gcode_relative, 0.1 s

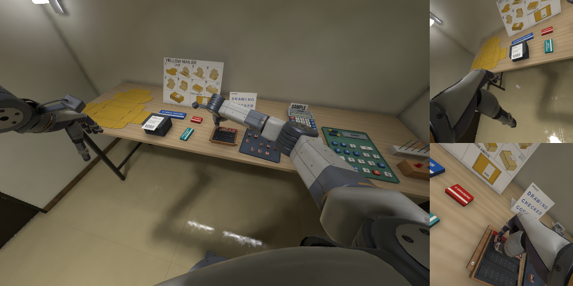R 728 -203 56, 0 0 -100, 87 -49 0, 5, tips 15 32 124, 17 60 126, 7 45 63, -10 42 56, -22 42 50. L 518 260 257, 0 0 -100, -100 0 0, 96, tips 15 12 123, 21 -106 124, 4 -106 125, -13 -107 122, -28 -104 102. Base. Camera 127 -21 573, 66 -18 -73, -26 -96 0

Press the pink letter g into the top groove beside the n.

T1 G91 G1 X-1.2 Y-0.8 Z-3.5 A0.0 B0.0 C-1.0 S0.0
